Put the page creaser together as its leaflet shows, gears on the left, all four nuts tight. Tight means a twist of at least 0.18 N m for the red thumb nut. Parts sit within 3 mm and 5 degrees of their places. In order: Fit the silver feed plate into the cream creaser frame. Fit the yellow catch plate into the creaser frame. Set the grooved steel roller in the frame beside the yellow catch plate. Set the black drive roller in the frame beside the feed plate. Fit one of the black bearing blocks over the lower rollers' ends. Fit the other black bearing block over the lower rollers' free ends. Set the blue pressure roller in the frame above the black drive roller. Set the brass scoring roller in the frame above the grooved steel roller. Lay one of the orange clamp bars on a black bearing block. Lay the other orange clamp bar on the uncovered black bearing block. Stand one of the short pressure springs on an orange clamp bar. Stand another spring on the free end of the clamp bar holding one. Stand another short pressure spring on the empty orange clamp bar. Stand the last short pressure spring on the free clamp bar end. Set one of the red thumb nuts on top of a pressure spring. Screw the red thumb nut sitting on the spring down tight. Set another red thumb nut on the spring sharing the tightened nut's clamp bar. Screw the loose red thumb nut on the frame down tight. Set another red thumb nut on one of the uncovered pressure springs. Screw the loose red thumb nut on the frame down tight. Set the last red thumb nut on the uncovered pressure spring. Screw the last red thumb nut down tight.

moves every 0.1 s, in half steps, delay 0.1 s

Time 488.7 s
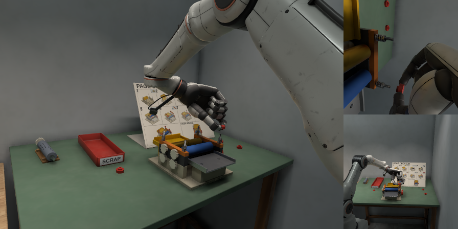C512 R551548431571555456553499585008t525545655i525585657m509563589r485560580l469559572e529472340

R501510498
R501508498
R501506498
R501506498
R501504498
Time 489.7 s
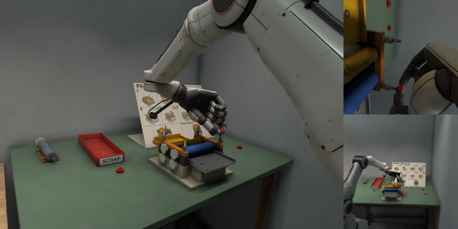C512 R551552431570556457554498584008t525545655i525585657m509563589r485560580l469559572e528473341

R501502498
R501504498
R501508498
R501510498
R501510498
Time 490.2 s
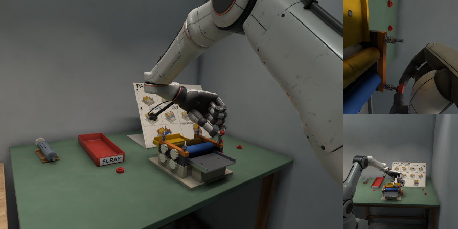C512 R551554431570556457554498584008t525545655i525585657m509563589r485560580l469559572e528473341

R501506498
R501498498
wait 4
Rt501506497i501493497m500501500r500501499
Rt500503499i500497499
Rt500499500i500501500m500499500r500499500
Rm500499500r500499500
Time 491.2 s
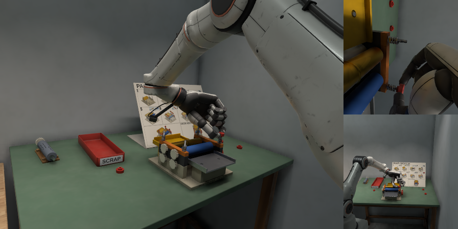C512 R551555431570556457554498584008t524545654i525585656m509564589r486561580l469559572e528473341

Rt500498500i500502500
Rt500498500i500502500
Rt500496500i500504500
Rt500493500i499509500m500499507r500497504l501498505
Rt500495500m500498510r500498509l500498504
Rt500498500m500498510r500499507l501497508
Rm500500509r500500504l500499505
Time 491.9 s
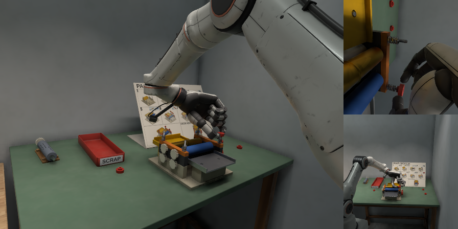C512 R551555431570556457554498584020t524537654i524595657m509561595r486557584l469557576e528473341

Rr500500503l500500504
Rm500501504r500500503l501500502
Rr500500503l501500502
Rr500500503l501500502
Rr500500503l500500502
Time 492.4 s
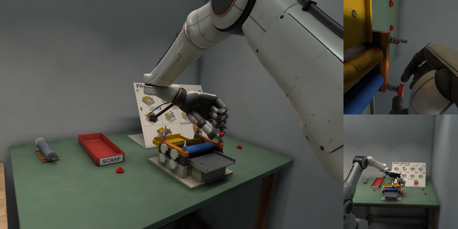C512 R551555431570556457554498584020t524537654i524596657m509561605r486557591l470556583e528473341

hold
Rm500500501l501499501
R498494499
R496486502
R492478504
R489472504
R484458508500496503500
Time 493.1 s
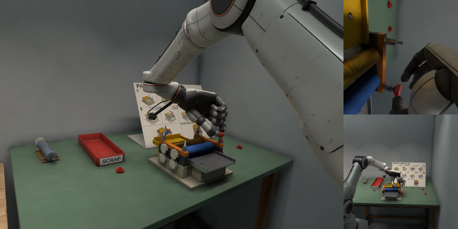C512 R550552431570556457554498584020t524537654i524596657m509561606r486557594l470555584e528473341

R480442510504490505500
R488444503505482509500
R499462494507474513500t500499500i500501500
R506474492508470516500t499494503i499506502
R507478491506468518500t496489512i497511512
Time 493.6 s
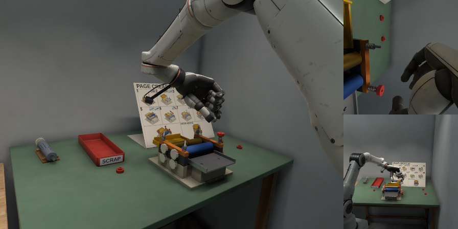C512 R546541433572562468542498591021t524537654i524597657m509561606r486557594l470555584e530465333

R507480491505468519500t497487518i498511520
R509480489505470519500t501487517i499510516
R509482489505470519500t502492510
R509486492502468520500t500496503i500506502
R509488492501468521500t499499500
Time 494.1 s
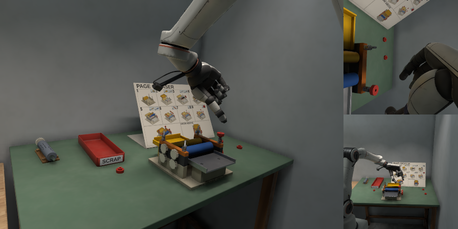C512 R547536433567574492514499599047t523519676i522613677m509561606r486557594l470555584e541451314

R509488492501470521500t499497500
R509490492500470520500
R511492493497470520500
R511494493497470520500
R511496493497468520500
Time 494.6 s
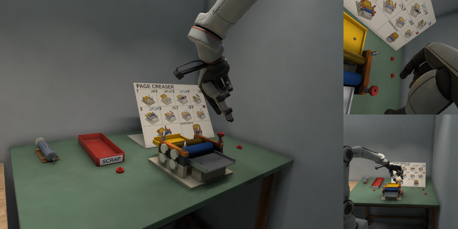C512 R548535432553584509484500599052t522516676i521617678m509561606r486557594l470555584e549445299

R511498493495470519500
R511498496495474516500
R508500499495476514500
R507502498493476515500
R508504496493476515500
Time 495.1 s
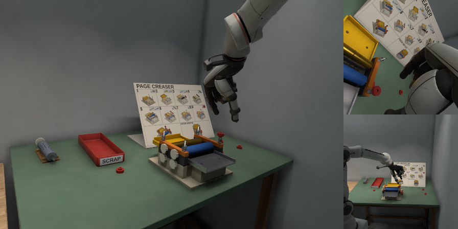C512 R550535431537591517458500591052t522516676i521617678m509561606r486557594l470555584e553444293

R510504497492476514500
R508508499491474515500
R507510501489470517500
R507510501488468516500
R508514499486470515500
